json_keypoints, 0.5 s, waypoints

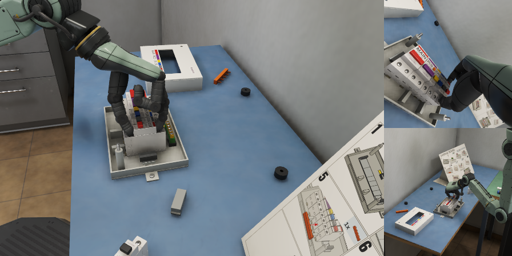R 205 -431 76, -28 -28 -92, 68 -74 2, 26, tips 17 24 148, 20 84 150, 8 54 76, -13 51 68. Base. Camera -196 -732 451, 71 35 -61, 46 -89 3
{"arm": {"points": [239.0, -397.2, 185.6, 189.4, -414.4, 75.3, 220.5, -448.2, 76.2], "thumb": [17.0, 24.4, 147.9], "index": [19.7, 84.4, 149.7], "middle": [8.3, 54.5, 76.1], "ring": [-13.4, 51.4, 67.7]}, "base": [0.0, 0.0, 0.000]}

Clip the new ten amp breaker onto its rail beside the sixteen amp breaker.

{"arm": {"points": [238.1, -398.5, 194.7, 182.9, -409.1, 84.3, 224.8, -454.2, 84.9], "thumb": [18.6, 13.6, 147.9], "index": [19.6, 98.2, 149.7], "middle": [8.3, 54.0, 82.6], "ring": [-13.4, 49.9, 73.3]}, "base": [0.2, 0.0, 0.000]}
